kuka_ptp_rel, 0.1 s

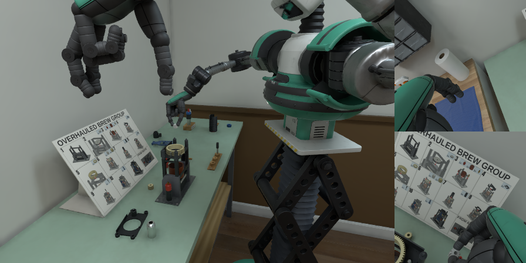R joints 56 80 -68 135 44 -64 86, 412 -224 244, 6 25 -97, 95 -30 -2, 2, tips 16 34 124, 16 58 126, 7 44 66, -10 41 59, -21 41 53. L joints 82 78 -46 96 88 -89 6, 458 416 504, 0 0 -100, -98 18 0, 80, tips 15 1 124, 24 -94 126, 7 -95 126, -10 -40 66, -22 -39 59. Torso joints 413. Base. Camera 397 722 551, -8 -94 -35, -100 9 -2

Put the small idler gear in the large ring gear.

R: PTP_REL {A1 -0.02, A2 -5.56, A3 -0.38, A4 -0.53, A5 -2.94, A6 -4.62, A7 2.92}
R: GRIP(0.0)
L: PTP_REL {A1 -0.01, A2 0.06, A3 0.01, A4 0.05, A5 0.04, A6 0.01, A7 0.00}
L: GRIP(80.6)
